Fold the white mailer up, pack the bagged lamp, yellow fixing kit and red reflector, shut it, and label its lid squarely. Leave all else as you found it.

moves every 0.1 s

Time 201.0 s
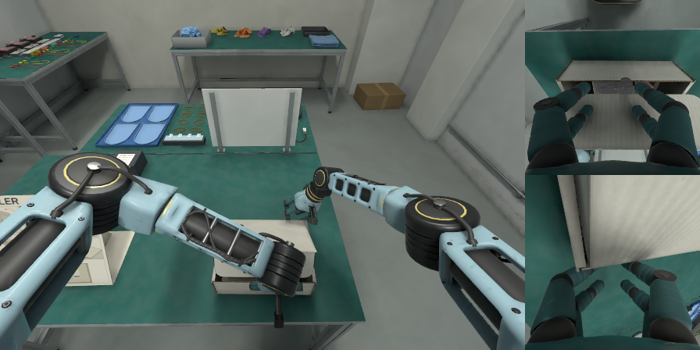C546 R532671363464593508407464497023t519481631i519520631m481520631r481480631e574584294 L512651302501596528400500502058t518537631i519463631m481463631r481537631e444567300 E500545

hold
hold
R500499498i500501499
Rt499500500 L499502500m500498500r500499501
L499506502
L499510503
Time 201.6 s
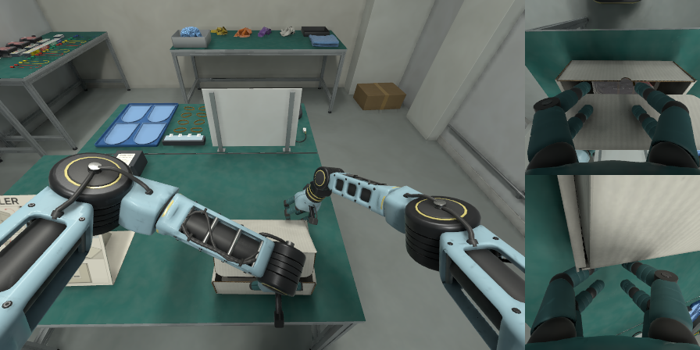C546 R532671363464593508407464497023t518481631i519520630m481520631r481480631e574584294 L513651302500596528400500502058t518537631i519463631m481463631r481537631e444568300 E500545

L500512504m500499500
Ri500500501 L500513503m500501500
L500512501
L500513499r500499500
Rt500499500 L499516496
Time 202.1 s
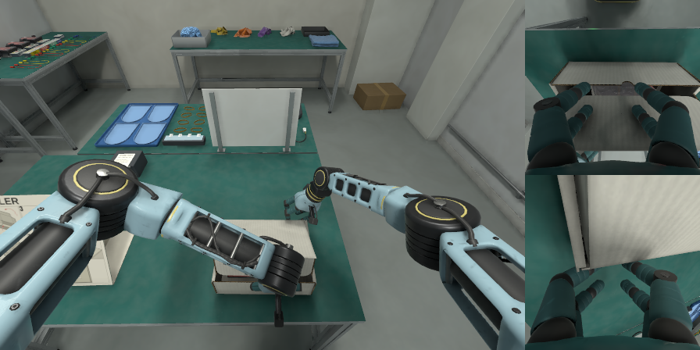C546 R532671363464593508407464497023t518481631i519520631m481520631r481480631e574584294 L513656303500596528400500501058t518537631i519463631m481463631r481537632e445570300 E500545

L499519495
L499520494r500499499
Rt501500500 L500517495
L500511496
hold
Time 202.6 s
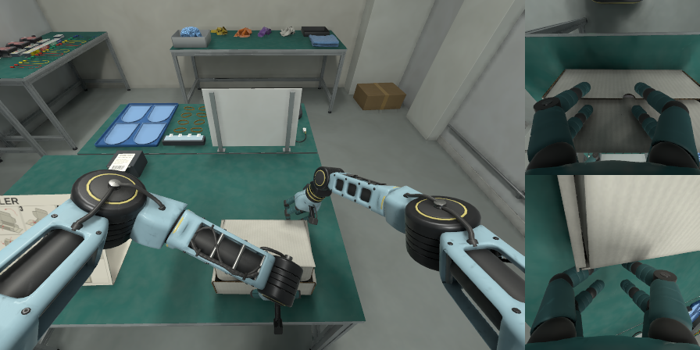C546 R532671363464593508407464497024t519480631i519520631m481520631r481480631e574584294 L513663301500596528400500502058t518537631i519463631m481463631r481537631e446575299 E500545

hold
L499500500
Lm500500501
R500497498
R504487499500500498500 Lr500500501
R508474499500501496500t499501500
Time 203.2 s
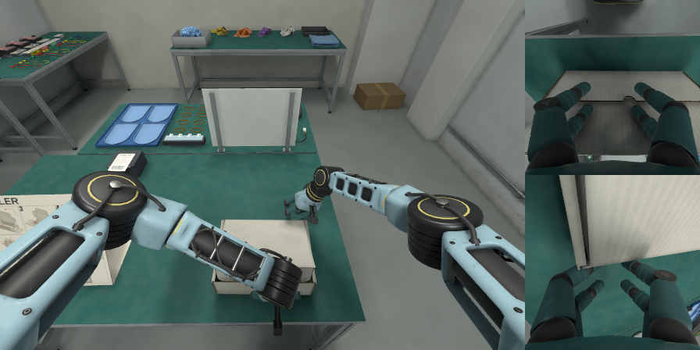C546 R533670363465593508406465497024t519480631i519520631m481520631r481480631e575584294 L513664301501596528400500502058t518537631i519463631m481463632r481536631e446575299 E500545

R506461491500501491500i500500499 L499499500500500500500r500501501
R500454481500502487500
R489456467500502484500e519449506
R480462456499502482500e505450507 L499500500r500501500
R474470448499502482500i500500501 Lm500500499
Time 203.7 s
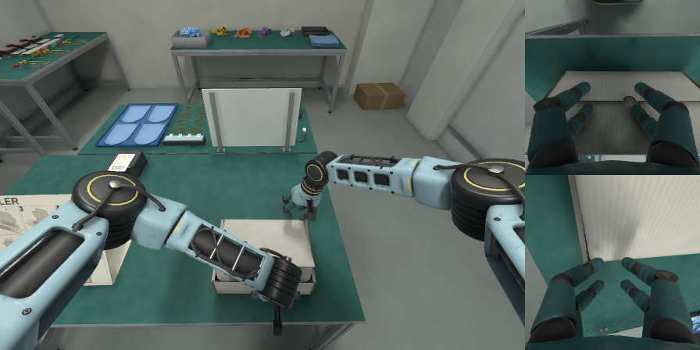C546 R531654353483598509401483500023t518481631i519520630m481520631r481480631e584567296 L512664301500596528400500502058t518537631i519463631m481463632r481537631e446575299 E500545

R473475445499503482500t500499500
R477482445499502485500
R483489448499502489500
R490500460e492489502 Lr500502500
R495508474
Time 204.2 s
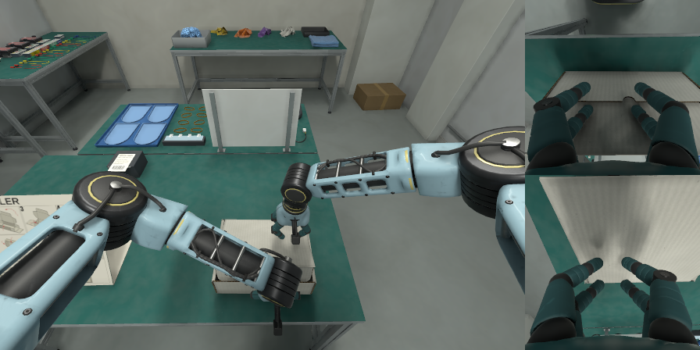C546 R524649334500600509400499503024t518480631i519520631m481520631r481480631e582555297 L513664301500596528400500502058t518537631i519463631m481463631r481536631e446575299 E500545

R498512485 L500501499
R498513490 L500502499r500502500
R499512493 L499502497r500502500
R499511494 L499501495
R500511494 L499499492
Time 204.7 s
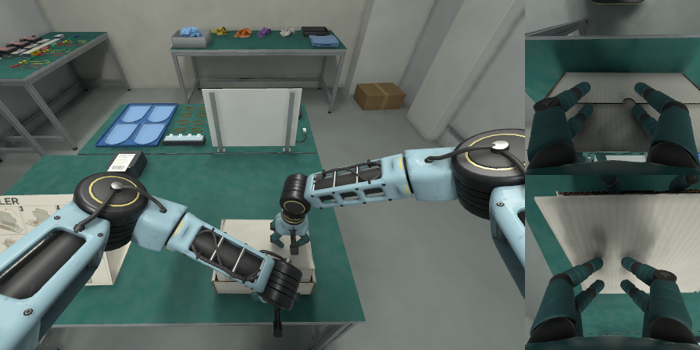C546 R523654331500600508400500503023t518480631i519520631m481520631r481480631e581556298 L512664300500596528400500502058t518537631i519463631m481463631r481538631e446576299 E500545

R500512494 L500498489
R500514494 L500495487r500499500
R499515494 L500493487
R499517494 L499491488
R500517495i500500499 L499491488
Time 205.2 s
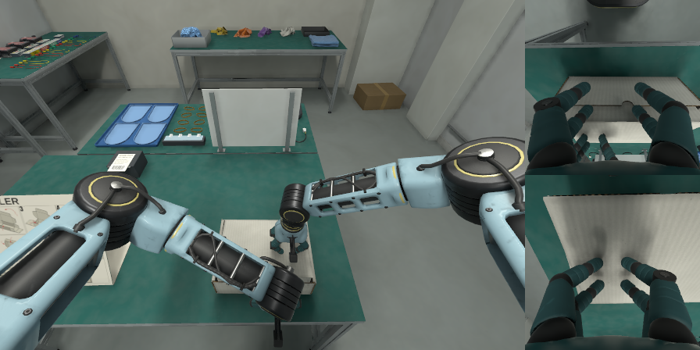C546 R523660329500600508400500503023t518480631i519519631m481520631r481480631e580560298 L512662296501596528400500502058t518537631i519463631m481463631r481537631e446575299 E500545

R500516496e499516499 L499491488e502493502
R500514497e501517499 L500491488e502495501
R500511498t501500500e501514499 L500491488e502495501
R500508498e500510499 L500491488
Ri500500501
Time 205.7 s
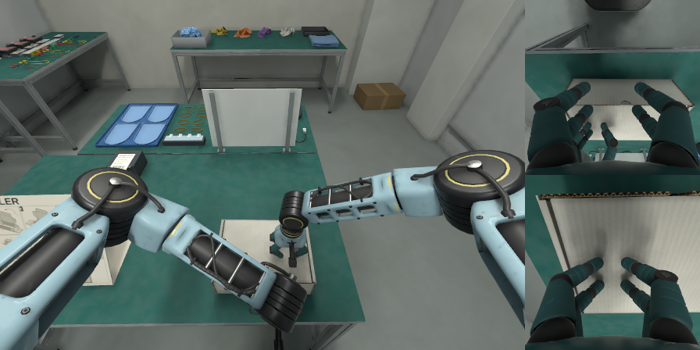C546 R523665328500600508400500503023t519481631i519519630m481520631r481480631e580565298 L512659291501596528400500502058t518537631i519463631m481463631r481537631e447574299 E500545

hold
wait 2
Rt500500501i500501500 L500499499
hold
hold
R500494499t500502500i500498500m500497500r500503500 L494489500t500495500i500505500m500505500r500495500
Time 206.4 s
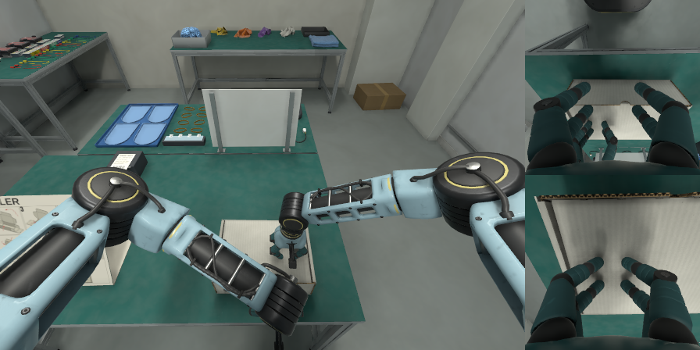C546 R523665328500600508400500503023t519481631i519520631m481520631r481480631e580566298 L512658291501596528400500502058t518537631i519463631m481463631r481537631e447573299 E500545

R500488499t500505498i500494498m500494498r500506498 L485479503500501501500t500498500i500504500m500504500r500496500
R500482499t500510496i500486495m500486495r500514495 L467477508501502503500t500490498i500516497m500516497r500484497
R500481499t500513495i500481493m500482493r500518493 L450482512501503505500t500495500i500505500m500505500r500495500
R503485500500499500500t500497502i500503502m500503502r500497502 L438489516502504507500t500495500i500505500m500504500r500495500
R506489501500497499500t500493503 L432493517502505508500t500496500i500505500m500505500r500495500e447474493
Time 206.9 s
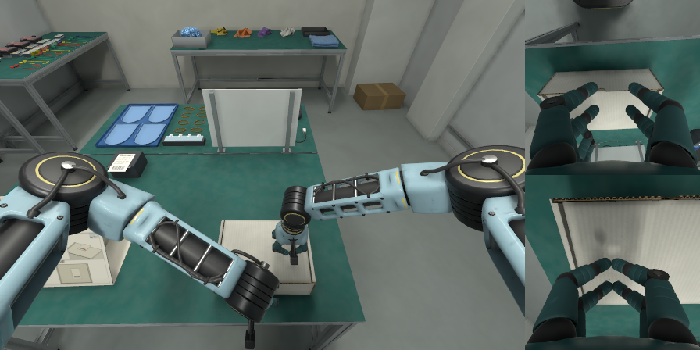C546 R524659328500600509400500502005t519488630i519509628m481509629r481490629e582562297 L497651295497596529400495506039t518528631i519473631m481473630r481527631e435566300 E500545

R511493502500489499500e508493498 L430495518502505509500t500487497i500519495m500519495r500481495
R514494501499479498500 L429497518501505510500t500496499i500506499m500505499r500494499
R516493502499470498500 L430497518501505510500t500503501i500495501m500495502r500505501e445484478
R518494502498463497500 L430499518501506511500t500506502e440497471
R519493502498459497500 L430499517501506510500m500493502e437509461
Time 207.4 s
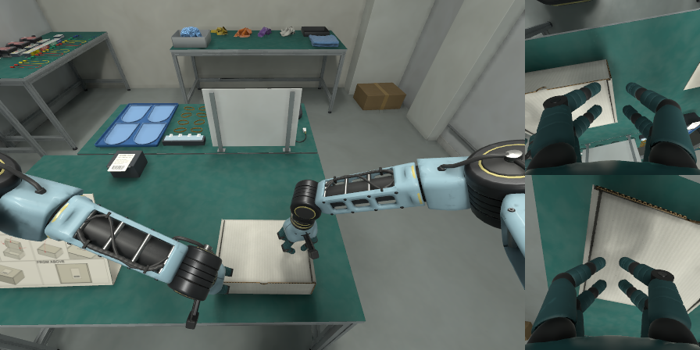C546 R530656329500600507405502468017t519484631i519517631m481516631r481483631e586559296 L469649303488594532402483514034t518526631i519476630m481476631r481524630e413558293 E500545

R521492503497456497500 L429499518501505510500e437515453
R522492503497453497500 L428499517501505510500e439518445
R523492503497452497500 L428499517501504509500e448512444
R524492503498452498500 L432500516501503507500e456509444
R524491503498453498500 L439499515e466505449
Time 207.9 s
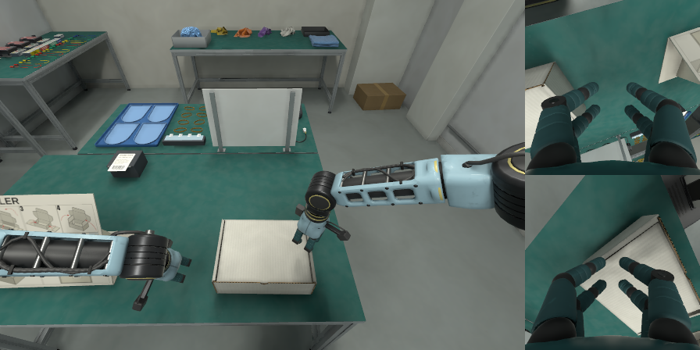C546 R539653331500600503443503418017t519484631i519517631m481516631r481483631e592557294 L441649311480592533406473519036t518526631i519474631m481474631r481526631e390563272 E500545

R524491503498454499500 L457500510
R523492503498457499500 L476499505
R522492503498461499500
R521493503498466499500
R520493503499475500500e510497494
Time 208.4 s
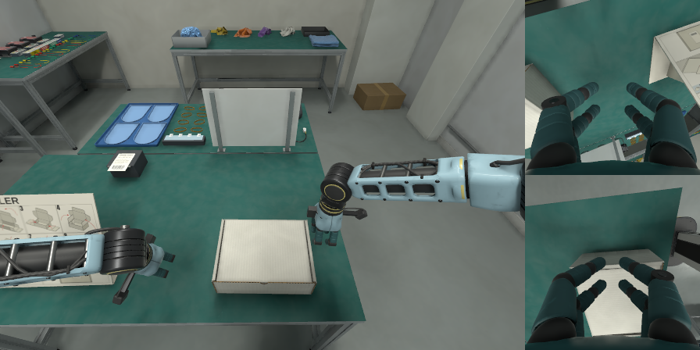C546 R547650332500600500496500400017t519484631i519517631m481516631r481483631e598556290 L433649313479592534406472519036t518526631i519474631m481474631r481526631e384563263 E500545

R518494502e508495495
R512495501500493500500e506496496
hold
R502499499
hold
hold
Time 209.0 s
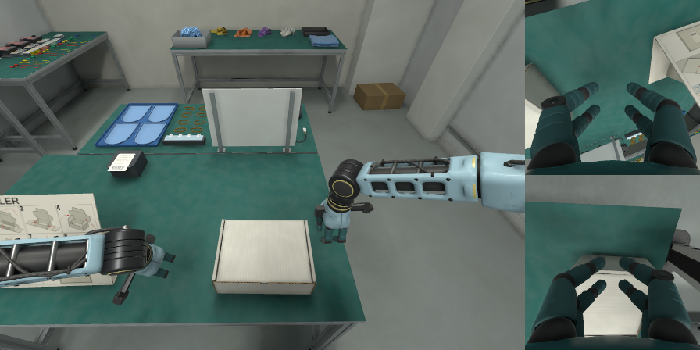C546 R551649333500600500505500400017t519484631i519517631m481516631r481483631e601555289 L433649313479592534406471519036t518526631i519474631m481474631r481526631e384563263 E500545

hold
hold
R501500499 L501499499
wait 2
B501502497
L501499499 B502507489
B505516477
B508525465
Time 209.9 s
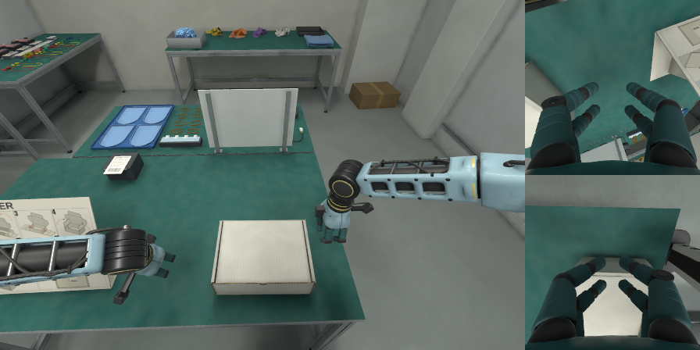C546 R551649333500600500505500400017t519484631i519517631m481516631r481483631e600555289 L433649313479592534406471519036t518526631i519474631m481474631r481526631e383563264 E500545

L497501500500500500500 B512533454
B514539444
B517545435
B519549428
B520553422
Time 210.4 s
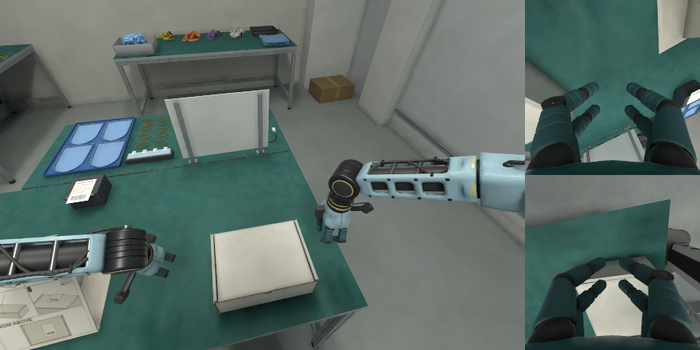C546 R551649333500600500505500400017t519484631i519517631m481516631r481483631e601555289 L433649314479592534406471519036t518526631i519474631m481474631r481526631e384563264 E500545

R500500500 B521555419
B522556418
B522555419
B521553422
B519550426
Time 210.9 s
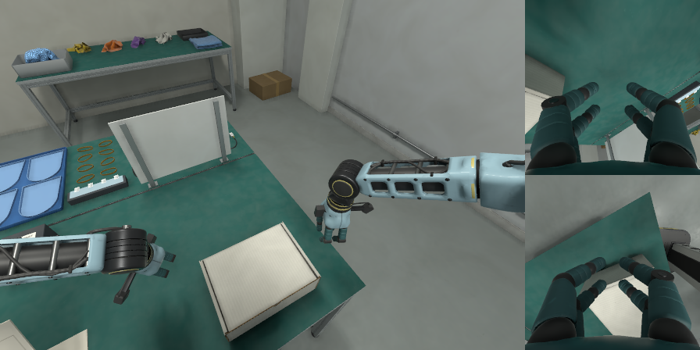C546 R552649333500600500505500400017t519484631i519517631m481516631r481483631e601555289 L433649313479592534406471519036t518526631i519474631m481474631r481526631e385563264 E500545

B517546433
B515541441
B512534451
L502499499 B509526462
B506518474
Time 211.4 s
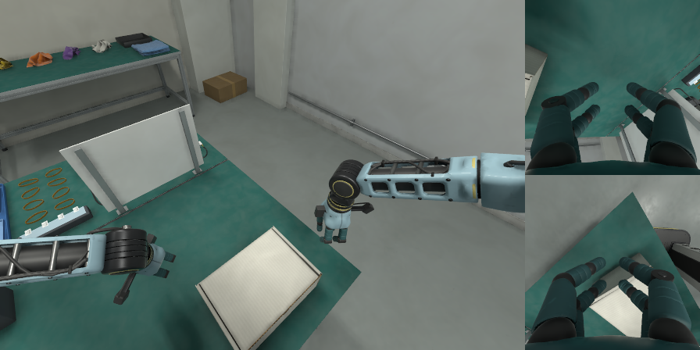C546 R552649333500600500505500400017t519484631i519517631m481516631r481483631e602555288 L434649313479592534406471519036t518526631i519474631m481474631r481526631e385563263 E500545

B503510486
hold
hold
hold
hold
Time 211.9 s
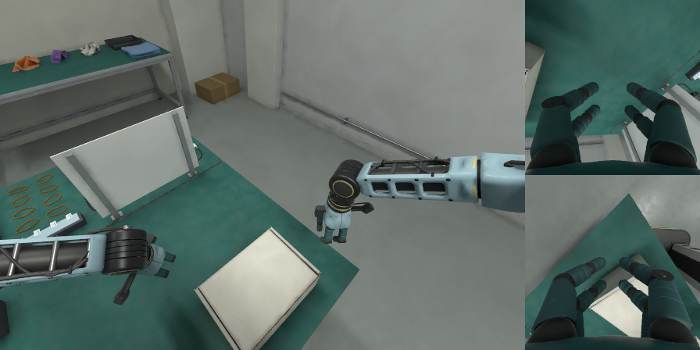C546 R551649333500600500505500400017t519484631i519517631m481516631r481483631e601555289 L433649313479592534406471519036t518526631i519474631m481474631r481526631e384563264 E500545

hold
E503502
E521512
E551529
E584548
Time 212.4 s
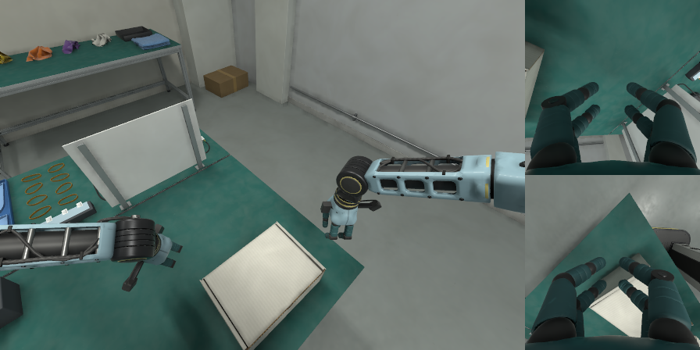C548 R559648330500600500498500400017t519484631i519517631m481516631r481483631e605554282 L439648318481592535408471526036t518526631i519474631m481474631r481526631e387563272 E504547

E607561
E611563
E594554
E561535
hold
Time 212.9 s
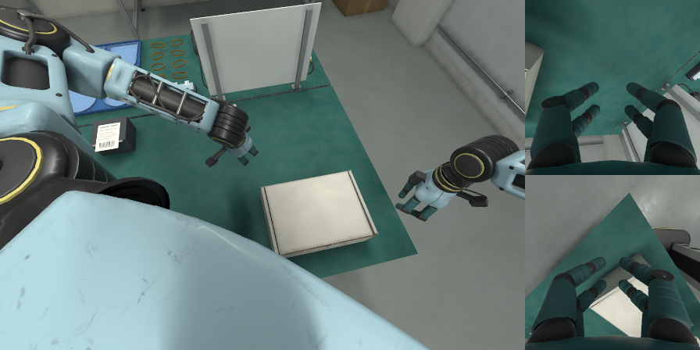C564 R601642294500600500450500413017t519484631i519517631m481516631r481483631e619548230 L491642341500592540432471567036t518526631i519474631m481474631r481526631e423557326 E533564

hold
hold
hold
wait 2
L485504503502502501500
L469509508504504503500e475505484
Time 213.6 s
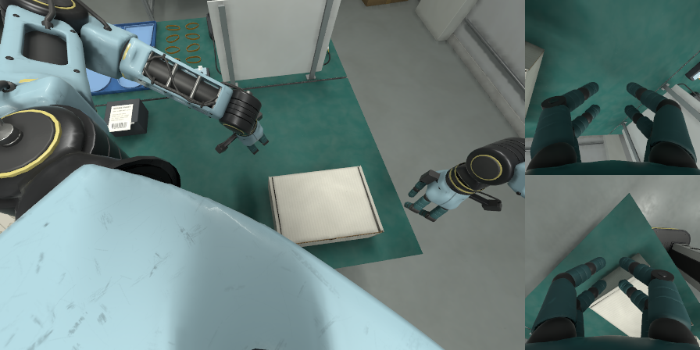C566 R603642290500600500447500416017t519484631i519517631m481516631r481483631e618548226 L495642342502591540435471570036t518526631i519474631m481474631r481526631e426556329 E535565

L450515514506506505500e460506473
L438518517507507506500
L431519519508508507500
L428519519509508507500
L427518518509509508500
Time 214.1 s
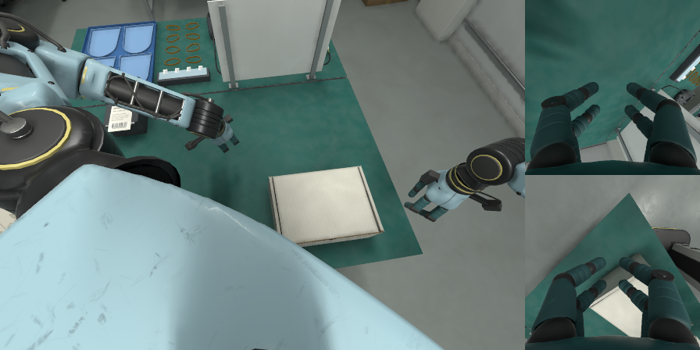C566 R603642290500600500447500416017t519484631i519517631m481516631r481483631e619548226 L472649350500588548444460573036t518526631i519474631m481474631r481526631e410557316 E535565

L426517516509509509500
L425514513510509510500
L424512511510509510500
L424511508510509510500e483487474
L423509507510509511500e489486479
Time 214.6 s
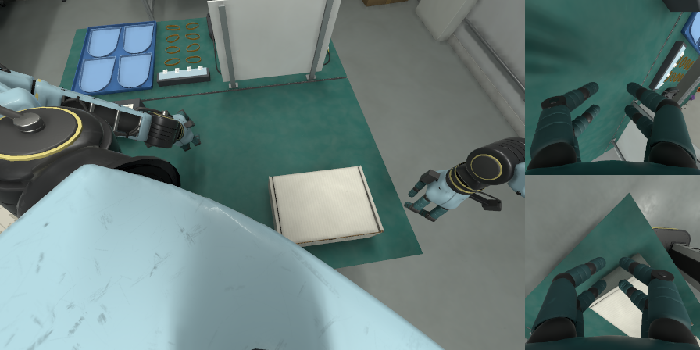C566 R604642290500600500447500416017t519484631i519517631m481516631r481483631e619548226 L442655357496580560460444572036t518526631i519474631m481474631r481526631e399553302 E535565

L423508505509508511500e493485485
L423506503509508511500e495487489
L423506502509508511500e498490495
L423505500508507511500e501493501
L423505499508507510500e504496508
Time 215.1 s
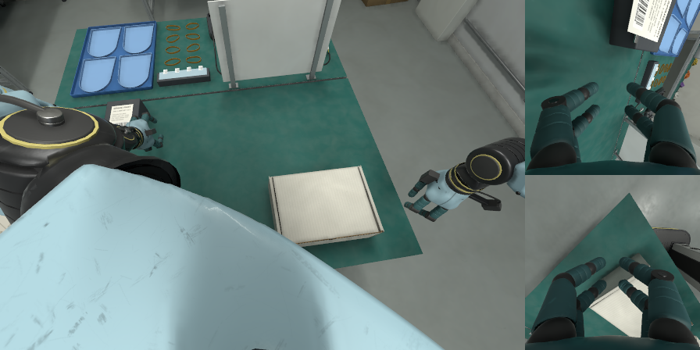C566 R604642290500600500447500416017t519484631i519517631m481516631r481483631e619548226 L411658359492571570477431568036t518526631i519474631m481474631r481526631e397548298 E535565

L426505497507506510500e508501515
L433504495507506509500e508505516
L444503493506505508500e508509515
L464501495e506507510
L481500496
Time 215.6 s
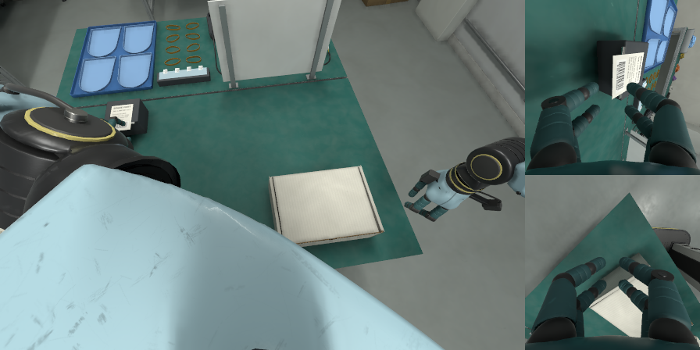C566 R604642290500600500447500416017t519484631i519517631m481516631r481483631e619548226 L385660358491564577491423563036t518526631i519474631m481474631r481526631e400550303 E535565

hold
hold
hold
hold
hold
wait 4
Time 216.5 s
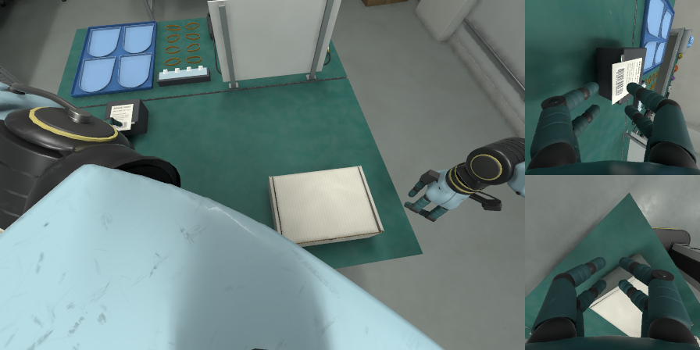C566 R604642290500600500447500416017t519484631i519517631m481516631r481483631e619548226 L384660358490563577491422563036t518526631i519474631m481474631r481526631e400550304 E535565

L498504504
L495509510
L493512514
L493512516
L494508516
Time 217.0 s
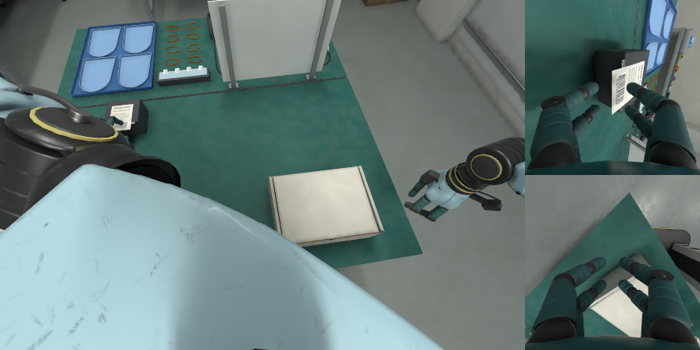C566 R604642290500600500447500416017t519484631i519517631m481516631r481483631e619548226 L381664363490563577491422563036t518526631i519474631m481474631r481526631e402555306 E535565

L496504516
L497501517
L498500516
L498500512
hold
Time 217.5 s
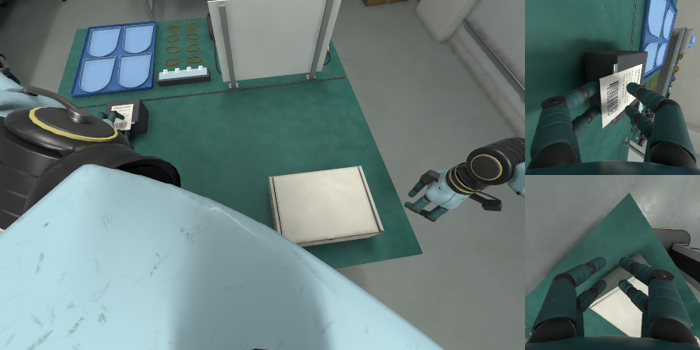C566 R604642290500600500446500416017t519484631i519517631m481516631r481483631e619548226 L380665369490563577491422563036t518526631i519474631m481474631r481526631e403558308 E535565

hold
L500499499
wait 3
L501498498t500495500i500504500m500505500r500496500
L501496497
L501495497t500495500i500504500m500505500r500496500
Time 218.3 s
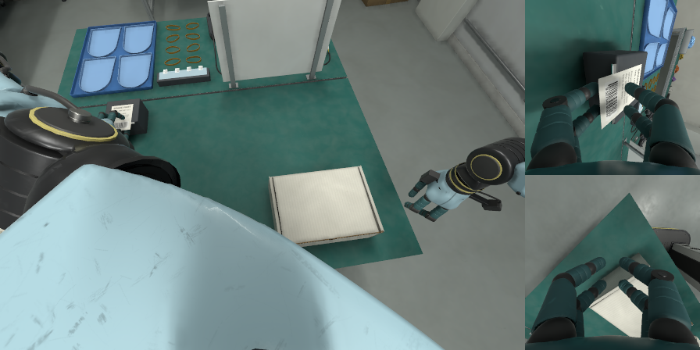C566 R604642290500600500447500416017t519484631i519517631m481516631r481483631e619548226 L380665369490563577491422563030t518523631i519476631m481477631r481524631e403558308 E535565

L500495497t500495500i500504500m500505500r500496500
L500496497t500495500i500504500m500505500r500496500
L500497497t500495500i500504500m500505500r500496500
L501497497t500495500i500504500m500505500r500496500
L501497497t500495500i500504500m500505500r500496500
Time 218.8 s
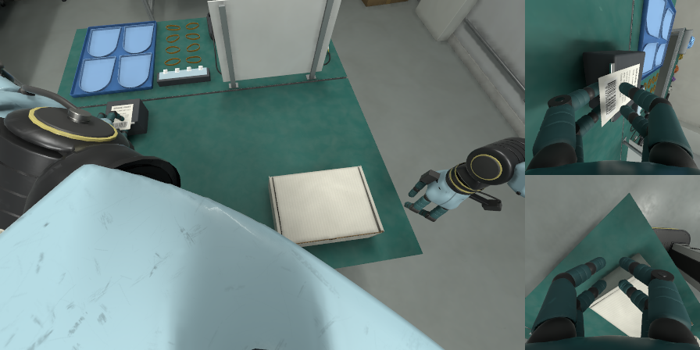C566 R604642290500600500447500416017t519484631i519517631m481516631r481483631e619548226 L380663368490563577491422563018t518515631i519482631m481484631r481518631e403556308 E535565

L501496497t500495500i500504500m500505500r500496500
Lt500495500i500504501m500505500r500496501
L500497497t500495500i500504501m500505500r500496501
L500497498t500495500i500504500m500505500r500496500
Lt500495500i500506500m500505500r500494500
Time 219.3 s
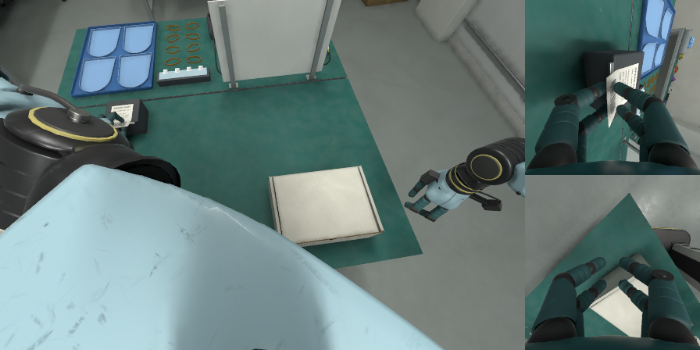C566 R604642290500600500447500416017t519484631i519517631m481516631r481483631e619548226 L380662368490563577491422563004t518508631i519487631m481491631r481513631e402555307 E535565

Li500506500m500505500r500494500
Lt500499500i500505500r500495500
Lt500498499m500502499
Lt500489495i500513494m500514493r500487494
Lt500481489i500525485m500526484r500475485
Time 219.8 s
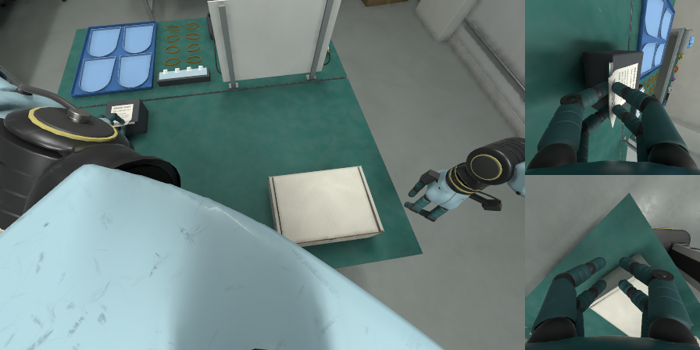C566 R604642290500600500447500416017t519484631i519517631m481516631r481483631e619548226 L380662368490563577491422563000t518506632i519493631m481494631r481507631e402555307 E535565

Lt500475484i500532476m500534475r500468477
Li500531478r500470478
Lt500477485m500532476
L501499498500500500500t500478486r500471479
hold
L501497498
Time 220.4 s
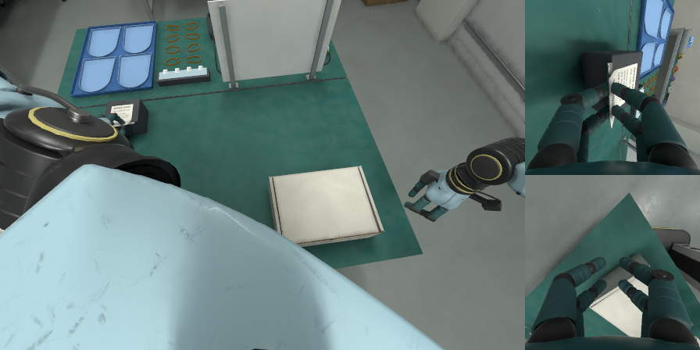C566 R604642290500600500447500416017t519484631i519517631m481516631r481483631e619548226 L380662368490563577492422562000t518504630i519494630m481495631r481505630e402555307 E535565

L501492498
L501486497
L501481497
L501478497
L500477497
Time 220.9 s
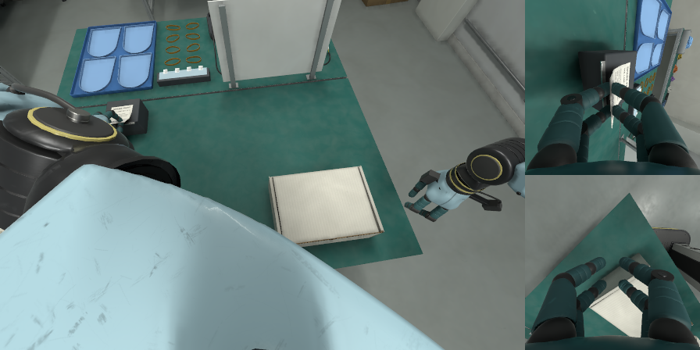C566 R604642290500600500447500416017t519484631i519517631m481516631r481483631e619548226 L381657368490563577492422563000t518504630i519494630m481495630r481505630e400550304 E535565

L500474497
L500470495
L501466494
L501464493e497470483
L506464496e499470484
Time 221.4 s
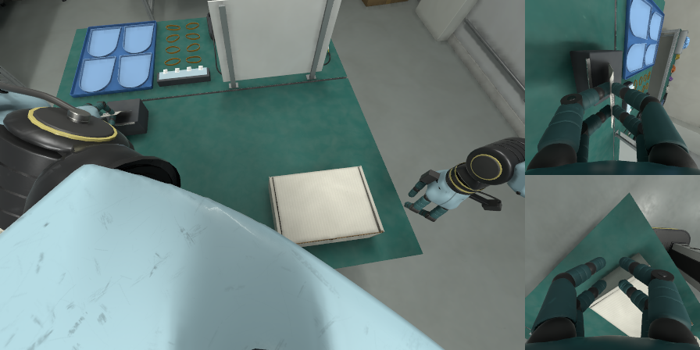C566 R604642290500600500447500416017t519484631i519517631m481516631r481483631e619548226 L381646366489563577491422563000t518504630i519494630m481495630r481505630e397540297 E535565

L516464503
L530466509
L545470512
L556477510500501500500
L563485506500502500500
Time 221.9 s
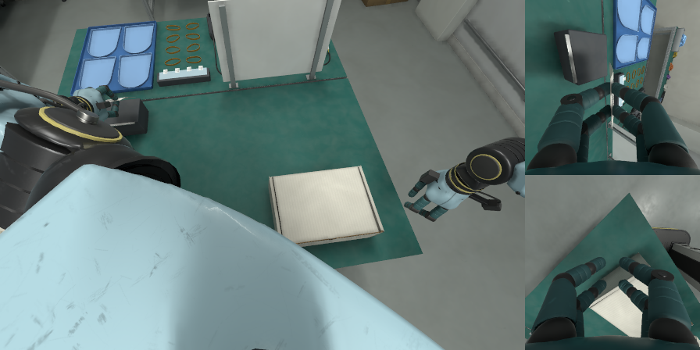C566 R604642290500600500447500416017t519484631i519517631m481516631r481483631e619548226 L393633369489563577491422563000t518504630i519494630m481495630r481505630e399529294 E535565

L566491502500504500500
L567496499499505500500
L567499498499506500500
L567501497499507499500
L567501497499507499500
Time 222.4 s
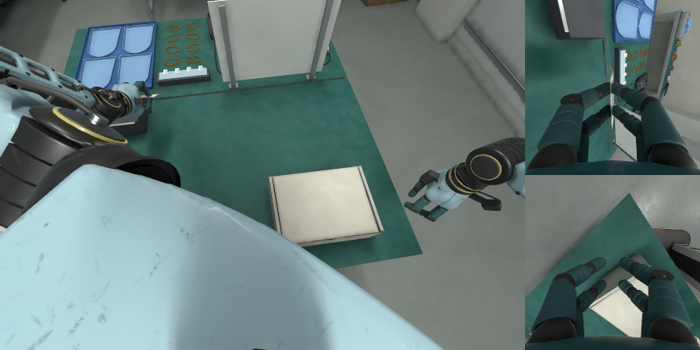C566 R604642290500600500446500416017t519484631i519517631m481516631r481483631e619548226 L419631369494564577496423564000t518504630i519494630m481495630r481505630e402528299 E535565

L567502496499507499500
L567503496499508500500
L567504495499508500500i500531477r500471480
L567504494499508500500
L567504493500508500500
